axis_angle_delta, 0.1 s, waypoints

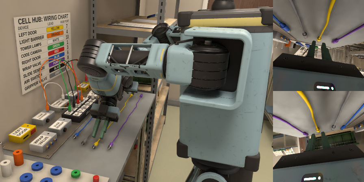R 456 -332 38, 14 -76 -64, 98 18 0, 20. L 371 149 37, -13 76 -64, -99 -16 0, 20. Base. Camera -64 846 546, 35 -86 -36, -91 -40 6

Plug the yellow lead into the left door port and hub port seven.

right position: 0.3 -1.8 -1.9; rotation: 0.59 -0.53 -0.61 0.7
left position: -0.4 1.9 -1.9; rotation: -0.28 -0.16 0.95 0.7
base: 0.0 0.0 0.1
